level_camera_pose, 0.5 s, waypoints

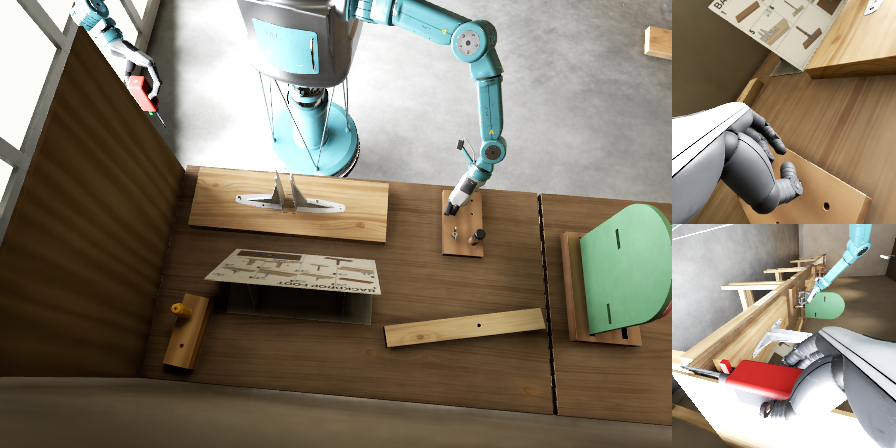R -526 1032 749, -5 72 -69, 100 -1 -9, 36, tips 16 19 124, 21 70 125, 4 71 125. L 356 1231 492, -3 100 -5, 52 6 85, 5, tips 17 -33 106, 18 -62 108, 7 -43 74. Base. Camera 1294, 1 94 33, 100 -1 0
R368758437495572431600499491036t500500500i500500500m500500500 L589808373497600495552506585005t500500500i500500500m500500500 B500500500

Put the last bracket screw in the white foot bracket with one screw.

R369758437495572431600499492021t503533490i499478493m500489497 L594809371500600500550500586005t500501500
